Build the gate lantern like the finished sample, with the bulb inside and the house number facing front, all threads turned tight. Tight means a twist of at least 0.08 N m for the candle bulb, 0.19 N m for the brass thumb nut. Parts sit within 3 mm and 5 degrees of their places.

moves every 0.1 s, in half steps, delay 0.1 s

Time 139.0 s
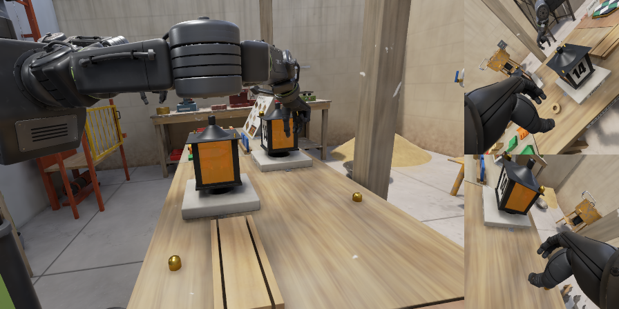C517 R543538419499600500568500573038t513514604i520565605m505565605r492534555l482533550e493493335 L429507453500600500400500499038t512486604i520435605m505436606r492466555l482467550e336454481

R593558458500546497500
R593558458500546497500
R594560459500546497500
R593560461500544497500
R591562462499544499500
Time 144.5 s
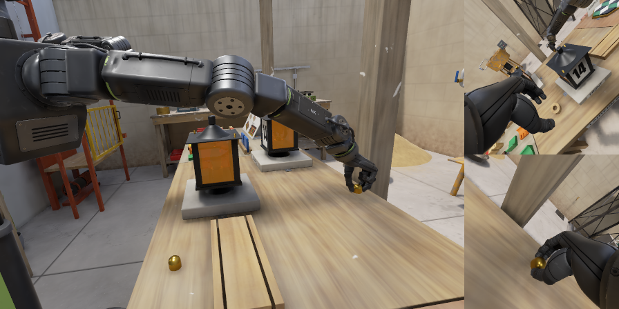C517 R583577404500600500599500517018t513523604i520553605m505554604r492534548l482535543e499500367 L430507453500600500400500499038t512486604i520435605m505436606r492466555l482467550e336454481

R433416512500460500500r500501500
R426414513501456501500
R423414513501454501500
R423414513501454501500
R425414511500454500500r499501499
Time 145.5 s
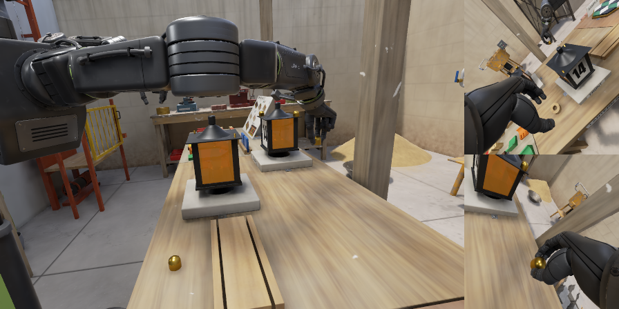C517 R555541408501600500571500570018t513523604i520553605m505554604r491536547l482536542e491493332 L429507453500600500400500499038t512486604i520435605m505436606r492466555l482467550e336454481

R426416513500454503500
R428420511499456501500
R442434509500464500500
R456452506500474500500
R476472504500484503500
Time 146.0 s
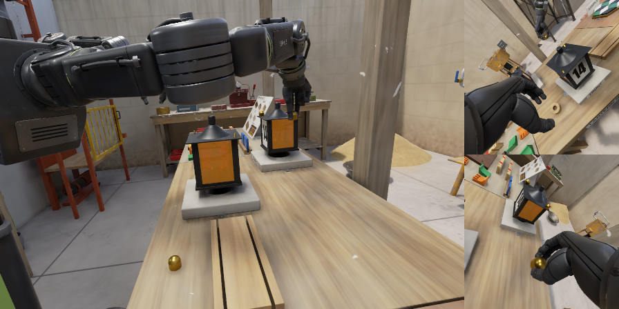C517 R538522412501600500541500591018t513523604i520553605m505554604r491536547l482536542e489493329 L429507453500600500400500499038t512486604i520435605m505436606r492466555l482467550e336454481

hold
hold
hold
hold
hold
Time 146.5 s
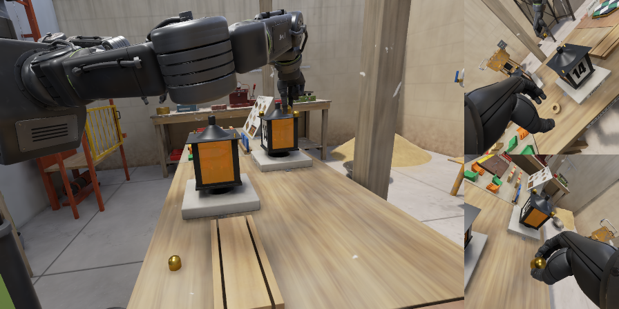C517 R535519412500600500535500594018t513523604i520553605m505554604r491536547l482536542e490493329 L430507453500600500400500499038t512486604i520435605m505436606r492466555l482467550e336454481

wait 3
B500500497
B499498488
B497496476
B495494463
B494492452
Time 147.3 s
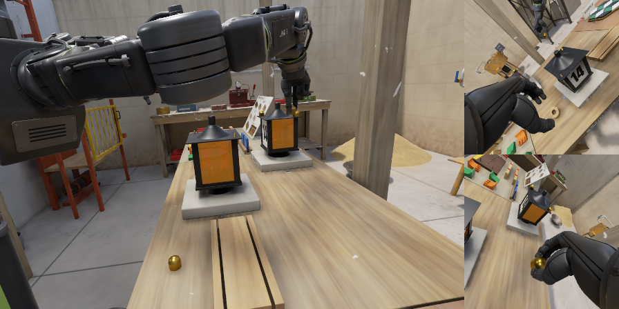C517 R537518403500600499539501592018t513523604i520553605m505554604r491536547l482536542e489493324 L434507449500600500400500504038t512486604i520435605m505436606r492466555l482467550e341454481

B493490443
B492489435
B491488429
B490488426
B490488426
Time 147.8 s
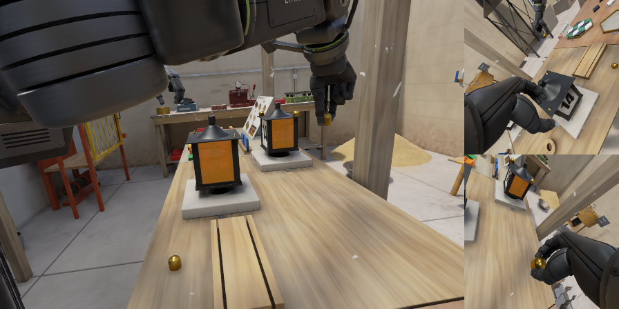C517 R542519360499600500558501582017t513523604i520553605m505554604r491536547l482536542e477493292 L451507427500600500403500525038t512486604i520435605m505436606r492466555l482467550e368454478

R494498500 B491488427
B491489431
B492490437
B493491444
B495493454
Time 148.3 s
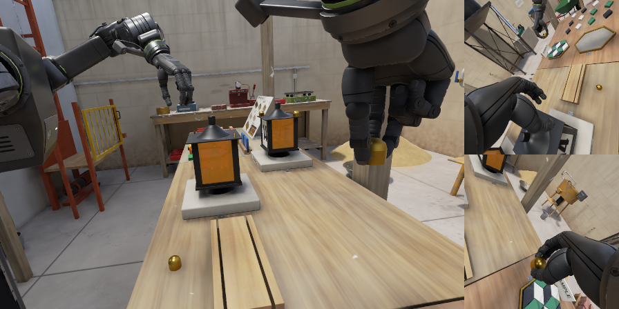C517 R535519306499600500578500563017t513523604i520553605m505554604r491536547l482536542e453493258 L465507395500600500413500550038t512486604i520435605m505436606r492466555l482467550e398454467

B496494466
B497496478
B499498490
hold
hold
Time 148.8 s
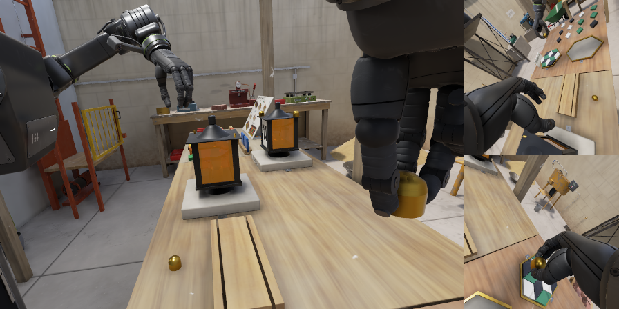C517 R527519284500600500584500554017t513523604i520553605m505554604r491536547l482536542e441493246 L468507381500600500420500560038t512486604i520435605m505436606r492466555l482467550e410454460

hold
hold
hold
R500496523500492500500 L495518489
R503496552500482500500 L495540477
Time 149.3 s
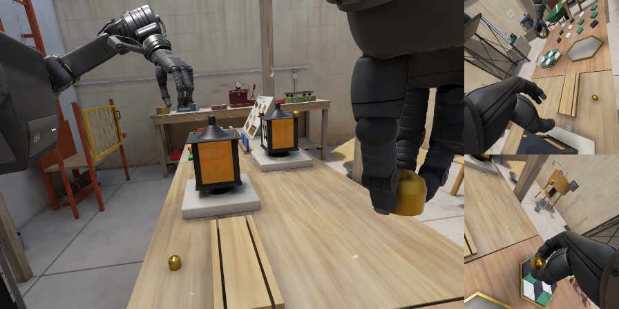C517 R527519285499600500584500554017t513523604i520553605m505554604r491536547l482536542e441493246 L468507381501600500420500560038t512486604i520435605m505436606r492466555l482467550e411454460

R508496586500470500500 L494570459500502500500
R511496609500462500500 L494592445
R513496623500458500500 L493604435e563534445
R513496629501456499500 L491608431500502500500e566544442
R512494633501454499500 L491610431e568558438
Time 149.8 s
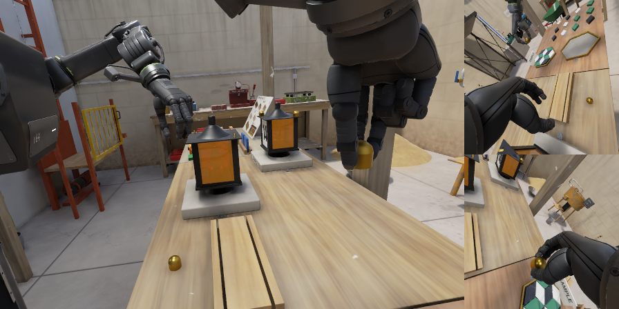C517 R530518306499600499568501573017t513523604i520553605m505554604r491536547l482536542e451489251 L467525370500600501420500560038t512486604i520435605m505436606r492466555l482467550e420458453

R512494633501454499500 L491610431499504499500e565572438
R513494635501454499500 L491610431e559582437
R512494633501454499500 L491610431e554596434
R512494633501454499500 L491612433499502499500e543624450
R512494633501454499500 L491610439
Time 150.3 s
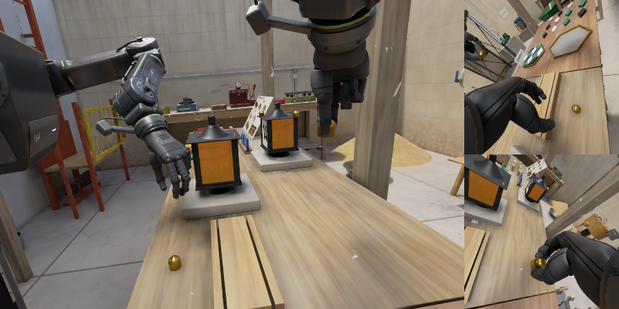C517 R534518336500600500537500593017t513523604i520553605m505554604r491536547l482536542e468483266 L466550354500600500421500562038t512486604i520435605m505436606r492466555l482467550e434474438

R512496630500454500500 L492602455e512654475
R512496625501456499500 L493592470e496648487
R507496602501464499500 L496578487500500500500e484630498
R503494575501474499500t500511497i500495499 L497562497e482596501
R499496540 L497538500e486558503
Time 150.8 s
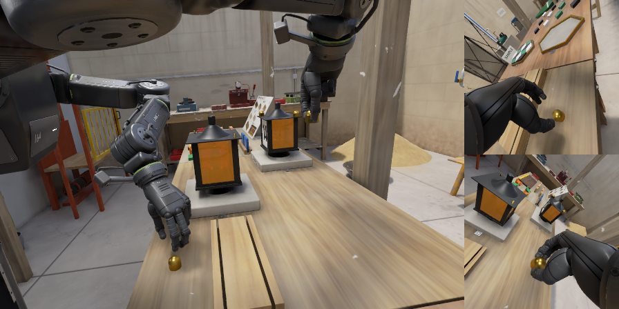C517 R537517362499600500505500600017t513523604i520553605m505554604r491536547l482536542e481481290 L465572346499600500422500563038t512486604i520435605m505436606r492466555l482467550e436504433

R498496516
hold
hold
hold
hold
L499516501e492526500
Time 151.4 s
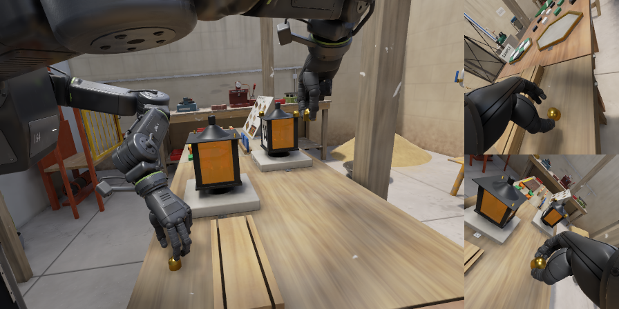C517 R537517366500600500501500600017t512523604i520553605m505554605r491536547l482536542e483481295 L465575346500600500422500563038t512486604i520435605m505436606r492466555l482467550e435511433

L500532500e483550500
L499542501499500499500e476564501
L499540501e475560500
L499526501e482540501
L499512501
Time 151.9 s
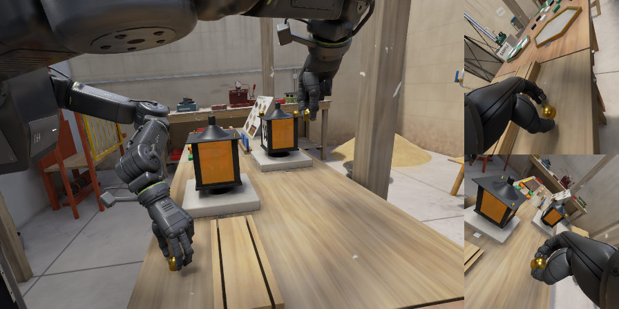C517 R537517366500600500502500600017t512523604i520553605m505554605r491536547l482536542e483481295 L465581346500600500422500563038t512486604i520435605m505436606r492466555l482467550e431521433

hold
Lt500497500i500503500m500504499
Lt500495500i500505500m500506499
L497500500t500495500i500505500
Lt500496500i500505500m500505500
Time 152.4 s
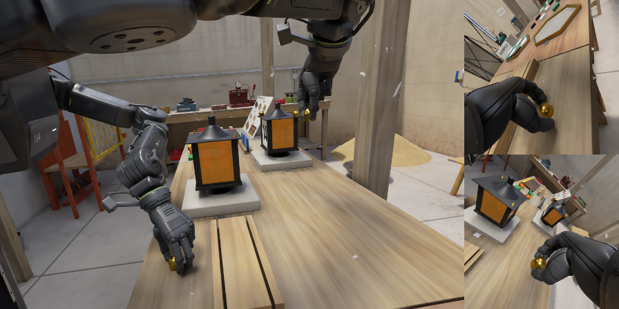C517 R537517366500600500502500600017t512523604i520553605m505554605r491536547l482536542e483481295 L465583346500600499422500563033t513484604i520438605m505439605r492466555l482467550e430523433

Lt500496500i500505500m500504500
Rt502511497 Lt500496500i500505500m500504500
Lt500496500i500505500m500504500
Lt500496500i500505500m500504500
Lt500501500i500505500m500499500
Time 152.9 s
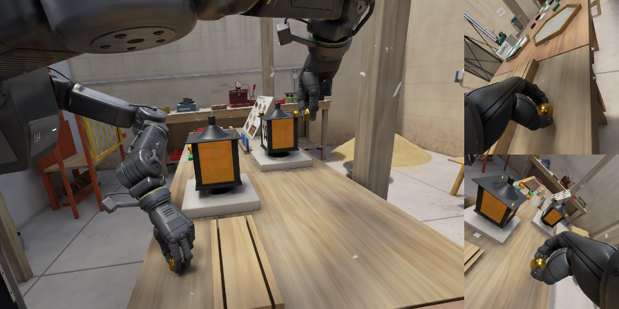C517 R537517366500600500502500600017t513523604i520553605m505554605r491536547l482536542e483481295 L465583346500600499422500563021t513479605i520445605m505445605r492466555l482467550e430523433

Lt500498499i499502499m500501499
Lt501492498i499503499m500503499r500500499l500500499
Lt501489498m500504499r500500497l501500498
Lt501493499i500502500m500502500
Li499503499m500502499l501500498
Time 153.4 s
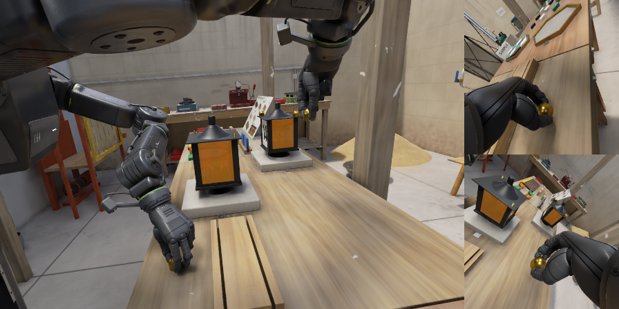C517 R537517366500600500502500600017t513523604i520553605m505554605r491536547l482536542e483481295 L465583346500600499422500563019t513478604i520447605m505446605r492466555l482467550e430523433

Lt500493499i499504499m500503499r500500498l500500498
Lt500492498r500500498l500500498
Lr500500498l500500498
Lm500504499r500500498l500500498
L499496501
